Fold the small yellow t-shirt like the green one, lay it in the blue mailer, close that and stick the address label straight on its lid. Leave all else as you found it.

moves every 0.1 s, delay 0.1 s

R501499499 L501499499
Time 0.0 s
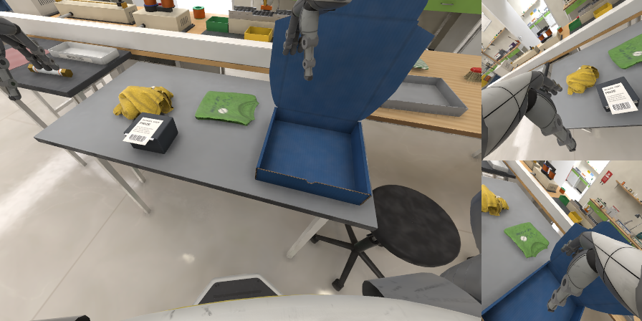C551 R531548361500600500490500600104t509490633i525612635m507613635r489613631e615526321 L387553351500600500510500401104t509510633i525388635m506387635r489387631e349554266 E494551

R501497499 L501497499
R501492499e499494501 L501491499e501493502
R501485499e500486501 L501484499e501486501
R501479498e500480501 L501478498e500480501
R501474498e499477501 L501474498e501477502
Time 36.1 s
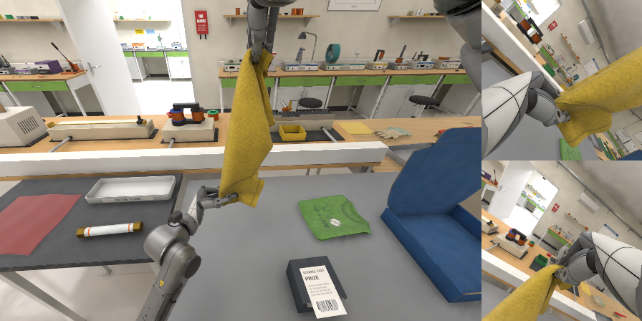C535 R508512366498591542496458591000t517542634i526554636m505553636r489552632e592506319 L492607358595500531531500405002t516464636i525446636m506445637r489448632e430651244 E497535

Rt506541477 Lt506457478i493524488m499514491
Rt506541477 Lt506455476i494526486m498516491
Rt506541477 Lt506456477i496527486
Rt506541477 Lt506457477
Rt506541477 Lt506457477
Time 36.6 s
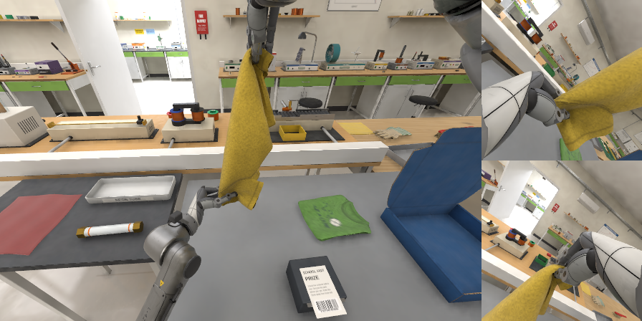C535 R508512366498591542496458591000t517542634i526554636m505553636r489552632e592506319 L492607358595500531531500405000t517461635i525446636m509445637r489449632e430651244 E497535

Rt506541477 Lt506457477
Rt506541477 Lt506457477
Rt506541477 Lt506457477
Rt506541477 Lt506457477
Rt506541477 Lt506457477
Rt506541477 Lt506457477
Rt506541477 Lt506457477
Rt506541477 Lt506457477
Rt506541477 Lt506457477
Rt506541477 Lt506457477
Rt506541477 Lt506457477
Rt506541477 Lt506457477
Rt506541477 Lt506457477
Rt506541477 Lt506457477
Rt506541477 Lt506457477
Rt506541477 Lt506457477
Rt506541477 Lt506457477
Rt506541477 Lt506457477
Rt506541477 Lt506457477
Rt506541477 Lt506457477
Rt506541477 Lt506457477
Rt506541477 Lt506457477
Rt506541477 Lt506457477
Rt506541477 Lt506457477
Rt506541477 Lt506457477
Rt506541477 Lt506457477
Rt506541477 Lt506457477
Rt506541477 Lt506457477
Rt506541477 Lt506457477
Rt506541477 Lt506457477
Rt506541477 Lt506457477
Rt506541477 Lt506457477
Rt506541477 Lt506457477
Rt506541477 Lt506457477
Rt506541477 Lt506457477
Rt506541477 Lt506457477
Rt506541477 Lt506457477
Rt506541477 Lt506457477
Rt506541477 Lt506457477
Rt506541477 Lt506457477
Rt506541477 Lt506457477
Rt506541477 Lt506457477
Rt506541477 Lt506457477
Rt506541477 Lt506457477
Rt506541477 Lt506457477
Rt506541477 Lt506457477
Rt506541477 Lt506457477
Rt506541477 Lt506457477
Rt506541477 Lt506457477
Rt506541477 Lt506457477
Rt506541477 Lt506457477
Rt506541477 Lt506457477
Rt506541477 Lt506457477
Rt506541477 Lt506457477
Rt506541477 Lt506457477
Rt506541477 Lt506457477
Rt506541477 Lt506457477
Rt506541477 Lt506457477
Rt506541477 Lt506457477
Rt506541477 Lt506457477
Rt506541477 Lt506457477
Rt506541477 Lt506457477
Rt506541477 Lt506457477
Rt506541477 Lt506457477
Rt506541477 Lt506457477
Rt506541477 Lt506457477
Rt506541477 Lt506457477
Rt506541477 Lt506457477
Rt506541477 Lt506457477
Rt506541477 Lt506457477
Rt506541477 Lt506457477
R501499499t506541477 L498499499500500501500t506457477
R502500499t506541477 L495497499499500503500t506457477e487498507
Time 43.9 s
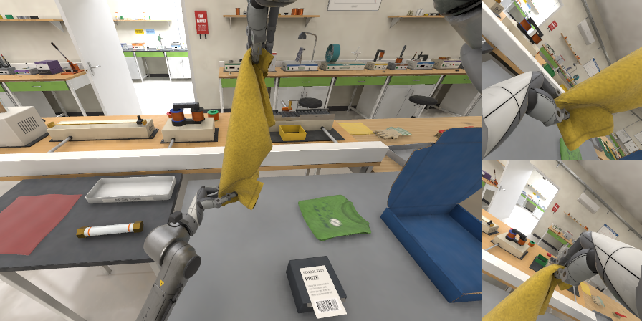C535 R508512366498591542496458591000t517542634i526554636m505553636r489552632e592506319 L492607358595500531531500405000t517460635i525446636m510444637r489449632e430651244 E497535

R503500498t506541477 L492495499499501505500t506457477e477495512
R505501498t506541477 L487493500499502508500t506457477e471493515
R506501498500499500500t506541477 L484491500499502510500t506457477e468490518
R507502498t506541477 L483490500498502511500t506457477
R508503498500499500500t506541477 L482488499498503512500t506457477
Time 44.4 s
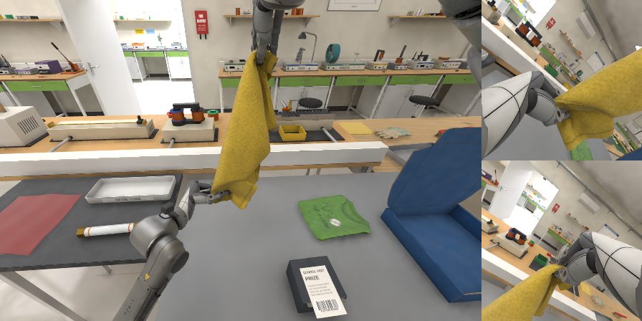C535 R510513365497591542495458591000t517542634i526554636m505553636r489552632e594507319 L486605359595514529529502404000t517460635i525446636m510444637r489449631e419648250 E497535

R509503498t506541477 L482487500498503513500t506457477
R508504498500499500500t506541477 L483486500498503513500t506457477
R508505498t506541477 L484486500497503513500t506457477
R508505497500499499500t506541477 L485485501497503512500t506457477
R508505497t506541477 L485484501498503512500t506457477
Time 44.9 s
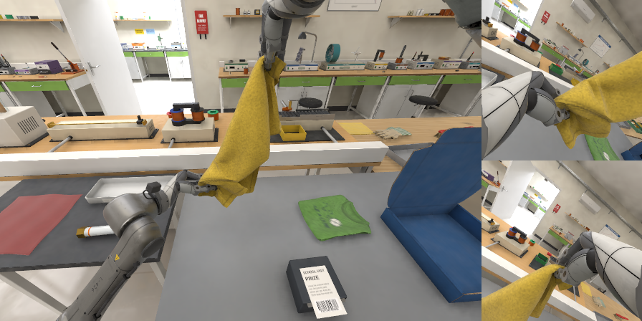C535 R515516365497591542493458590000t517542634i526554636m505553636r489552632e600509317 L476599359590537523523503403000t517460635i525446636m510444637r489449631e399638263 E497535

R507505497500499500500t506541477 L486484500498503513500t506457477
R507505497t506541477 L488484500498503513500t506457477
R508506498500499500500t506541477 L489484501498503513500t506457477
R508507498t506541477 L490483502498503513500t506457477
R507507497500499500500t506541477 L491482501498503513500t506457477
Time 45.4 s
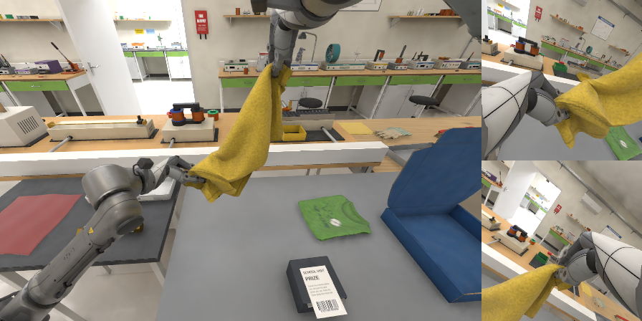C535 R519520364497591542491458590000t517542634i526554636m505553636r489552632e605512315 L469592360580558516517504402000t517460635i525446636m510444637r489449631e385622276 E497535

R507506497500499500500t506541477 L491482501498503513500t506457477
R506507497500499500500t506541477 L492481501497502513500t506457477
R506508497500499500500t506541477 L494481502497502512500t506457477
R507507497500499501500t506541477 L496481502498503512500t506457477
R506508497500499501500t506541477 L497481502498503513500t506457477
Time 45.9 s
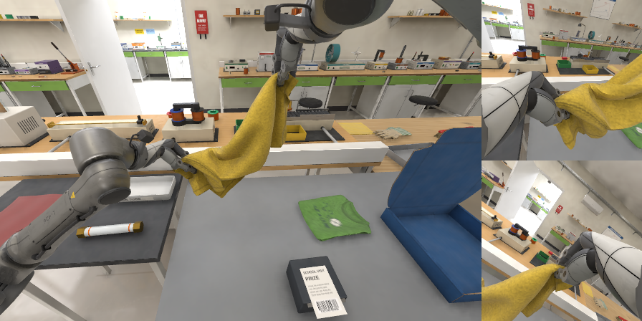C535 R522524364496591542490458590000t517542634i526554636m505553636r489552632e609515314 L464583361565576510512503401000t517460635i525446636m510444637r489449631e377603288 E497535

R506509497500499500500t506541477 L498481501498503513500t506457477
R506508497t506541477 L498480501498503513500t506457477
R505508497500498500500t506541477 L499480501498503512500t506457477
R504508497t506541477 L500480502500505511500t506457477
R504509497499498500500t506541477 L501480502502507509500t506457477
